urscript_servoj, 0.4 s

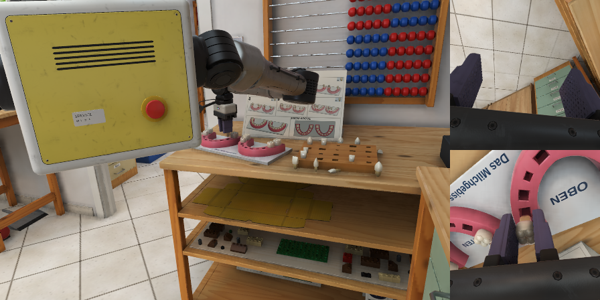R joints 47 64 -53 102 73 -91 115, 483 -411 863, 0 0 -100, 99 13 1, 21. L joints 108 20 -86 102 109 -96 84, 449 15 1140, 0 0 -100, 0 -100 0, 94. Torso joints 295. Base. Camera -673 18 1196, 89 -32 -32, -36 -93 -6
servoj([0.8264, 1.1137, -0.9257, 1.7796, 1.2660, -1.5834, 2.0039]) # right
rq_move(199) # right
servoj([1.8859, 0.3476, -1.4975, 1.7801, 1.9005, -1.6814, 1.4622]) # left
rq_move(0) # left
set_torso([0.295])
set_base([0.000, 0.000, 0.0000])

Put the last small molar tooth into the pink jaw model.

servoj([0.8093, 1.1047, -0.9340, 1.7613, 1.2531, -1.5671, 1.9956]) # right
rq_move(220) # right
